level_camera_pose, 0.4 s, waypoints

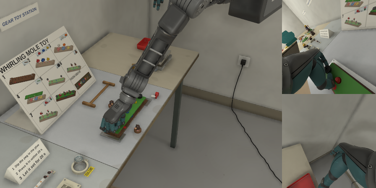R 95 662 1745, -20 95 -25, -13 22 97, 72, tips 15 -12 123, 16 105 124, 6 44 75, -10 40 66. L -98 840 899, 0 100 0, 75 0 66, 15, tips 17 -26 106, 17 -68 108, 6 -44 74, -10 -40 66. Base. Camera 862, 1 59 80, 100 -1 0
R524665686480595475487522597072t500500500i500500500m500500500r500500500 L476710475500600500575500566015t500500500i500500500m500500500r500500500 B500500500

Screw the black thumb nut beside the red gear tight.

R524666686480595475487522597072 L476710475499600500582500557013t500498499i500502499
